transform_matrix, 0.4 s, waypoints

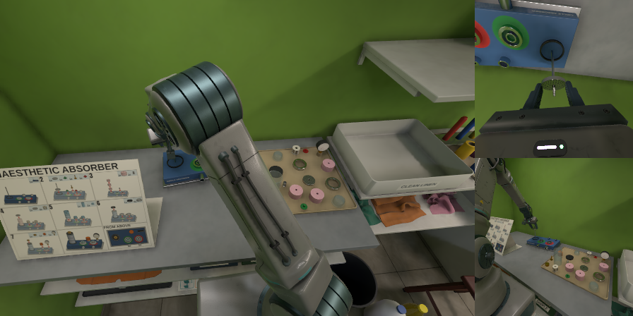R 633 303 169, 53 14 -84, -26 97 0, 46. Base. Camera 2 138 723, 67 -10 -73, -15 -99 0
matrix: -0.808 -0.262 0.529 0.633 -0.220 0.965 0.141 0.303 -0.547 -0.003 -0.837 0.169; gripper: 0.046
base: 0.000 0.000 0.000

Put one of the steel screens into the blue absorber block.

matrix: -0.776 -0.262 0.574 0.633 -0.210 0.965 0.156 0.303 -0.595 0.000 -0.804 0.120; gripper: 0.041
